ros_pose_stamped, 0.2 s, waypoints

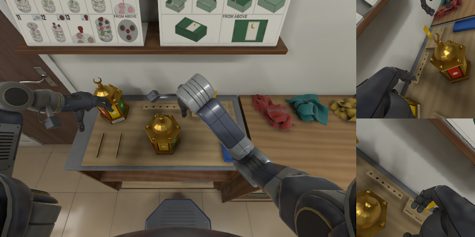R 458 -19 338, 0 0 -100, 100 4 0, 46, tips 15 16 124, 24 78 125, 6 78 125, -11 40 66, -21 39 59. L 414 297 333, 0 0 -100, -74 67 0, 96, tips 15 12 123, 23 -106 124, 6 -106 125, -10 -40 66, -22 -39 60. Base. Head 0 57. Camera 103 2 819, 54 0 -84, 0 -100 0
right_pose: {position: {x: 0.4581, y: -0.0189, z: 0.3377}, orientation: {x: 0.695, y: 0.719, z: -0.001, w: 0.001}}
right_gripper: {position: 0.0464}
right_thumb: {thumb_x: 0.0151, thumb_y: 0.0162, thumb_z: 0.1242}
right_index: {index_x: 0.0236, index_y: 0.0776, index_z: 0.1254}
right_middle: {middle_x: 0.0063, middle_y: 0.0777, middle_z: 0.1252}
right_ring: {ring_x: -0.0105, ring_y: 0.0400, ring_z: 0.0659}
right_little: {little_x: -0.0214, little_y: 0.0391, little_z: 0.0594}
left_pose: {position: {x: 0.4141, y: 0.2968, z: 0.3326}, orientation: {x: 0.403, y: -0.915, z: 0.002, w: 0.002}}
left_gripper: {position: 0.0960}
left_thumb: {thumb_x: 0.0151, thumb_y: 0.0123, thumb_z: 0.1230}
left_index: {index_x: 0.0232, index_y: -0.1056, index_z: 0.1243}
left_middle: {middle_x: 0.0061, middle_y: -0.1062, middle_z: 0.1253}
left_ring: {ring_x: -0.0098, ring_y: -0.0400, ring_z: 0.0659}
left_little: {little_x: -0.0215, little_y: -0.0386, little_z: 0.0597}
base: {forward: 0.0000, left: 0.0000, turn_left: 0.000}
head: {pan: 0.000, tilt: 1.001}

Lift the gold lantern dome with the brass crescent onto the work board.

right_pose: {position: {x: 0.4625, y: 0.0307, z: 0.3326}, orientation: {x: 0.701, y: 0.714, z: 0.001, w: -0.002}}
right_gripper: {position: 0.0481}
right_thumb: {thumb_x: 0.0152, thumb_y: 0.0152, thumb_z: 0.1243}
right_index: {index_x: 0.0237, index_y: 0.0780, index_z: 0.1255}
right_middle: {middle_x: 0.0062, middle_y: 0.0782, middle_z: 0.1253}
right_ring: {ring_x: -0.0108, ring_y: 0.0401, ring_z: 0.0660}
right_little: {little_x: -0.0206, little_y: 0.0388, little_z: 0.0597}
left_pose: {position: {x: 0.4074, y: 0.2977, z: 0.2899}, orientation: {x: 0.328, y: -0.945, z: 0.000, w: 0.001}}
left_thumb: {thumb_x: 0.0151, thumb_y: 0.0120, thumb_z: 0.1231}
left_index: {index_x: 0.0226, index_y: -0.1057, index_z: 0.1242}
left_ring: {ring_x: -0.0098, ring_y: -0.0400, ring_z: 0.0666}
left_little: {little_x: -0.0213, little_y: -0.0384, little_z: 0.0599}
base: {forward: 0.0001, left: 0.0000, turn_left: 0.000}
